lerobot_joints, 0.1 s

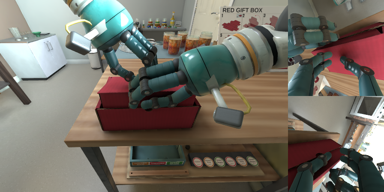R joints 60 63 -73 126 67 -24 -27, 367 -14 116, 19 80 -57, -33 60 72, 21, tips 0 -20 146, 12 18 146, -12 18 146. L joints 72 43 -60 104 -93 67 133, 424 -17 134, -1 -51 -86, 45 76 -46, 20, tips 0 19 145, 12 -18 146, -12 -18 147. Torso joints 486. Base. Head -4 37. Camera 195 -6 257, 80 -6 -60, -7 -100 0
{"right_j1.pos": 59.9, "right_j2.pos": 63.4, "right_j3.pos": -72.6, "right_j4.pos": 126.5, "right_j5.pos": 66.9, "right_j6.pos": -24.5, "right_j7.pos": -26.9, "right_grip.pos": 16, "right_thumb_x.pos": 0.0, "right_thumb_y.pos": -20.0, "right_thumb_z.pos": 145.8, "right_index_x.pos": 11.5, "right_index_y.pos": 17.9, "right_index_z.pos": 146.5, "right_middle_x.pos": -11.5, "right_middle_y.pos": 17.6, "right_middle_z.pos": 146.4, "left_j1.pos": 71.6, "left_j2.pos": 43.1, "left_j3.pos": -60.1, "left_j4.pos": 103.8, "left_j5.pos": -92.6, "left_j6.pos": 66.9, "left_j7.pos": 132.9, "left_grip.pos": 15, "left_thumb_x.pos": 0.0, "left_thumb_y.pos": 18.9, "left_thumb_z.pos": 145.4, "left_index_x.pos": 11.5, "left_index_y.pos": -17.5, "left_index_z.pos": 146.2, "left_middle_x.pos": -11.5, "left_middle_y.pos": -17.9, "left_middle_z.pos": 146.7, "t1.pos": 485.9, "forward.pos": 0.0, "left.pos": 0.0, "turn_left.pos": 0.0, "pan.pos": -4.0, "tilt.pos": 37.0}

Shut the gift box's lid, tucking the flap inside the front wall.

{"right_j1.pos": 62.6, "right_j2.pos": 71.9, "right_j3.pos": -78.3, "right_j4.pos": 129.4, "right_j5.pos": 83.1, "right_j6.pos": -17.4, "right_j7.pos": -40.9, "right_grip.pos": 16, "right_thumb_x.pos": 0.0, "right_thumb_y.pos": -19.9, "right_thumb_z.pos": 145.8, "right_index_x.pos": 11.5, "right_index_y.pos": 18.4, "right_index_z.pos": 146.4, "right_middle_x.pos": -11.5, "right_middle_y.pos": 18.1, "right_middle_z.pos": 146.0, "left_j1.pos": 69.7, "left_j2.pos": 42.8, "left_j3.pos": -61.2, "left_j4.pos": 104.4, "left_j5.pos": -94.3, "left_j6.pos": 65.5, "left_j7.pos": 133.2, "left_grip.pos": 16, "left_thumb_x.pos": 0.0, "left_thumb_y.pos": 19.4, "left_thumb_z.pos": 145.7, "left_index_x.pos": 11.5, "left_index_y.pos": -17.9, "left_index_z.pos": 146.4, "left_middle_x.pos": -11.5, "left_middle_y.pos": -17.9, "left_middle_z.pos": 147.0, "t1.pos": 487.0, "forward.pos": 0.1, "left.pos": 0.0, "turn_left.pos": 0.0, "pan.pos": -4.0, "tilt.pos": 37.0}
